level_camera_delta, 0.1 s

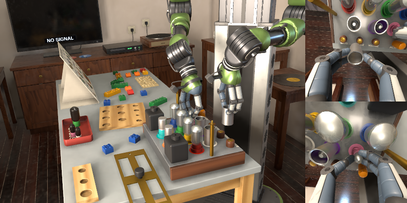R 119 473 1020, 0 100 0, -52 0 85, 8, tips 0 -10 144, 12 14 146, -12 16 146. L 226 406 910, 0 100 0, -29 0 96, 27, tips 0 23 145, 12 -21 146, -12 -22 145. Base. Camera 570, -2 38 93, 100 6 0

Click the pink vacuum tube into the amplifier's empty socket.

R500513500500500500492t500527484i500474486m500471485 L500500500500500500485t500467484i500528487m500527488 B500500500
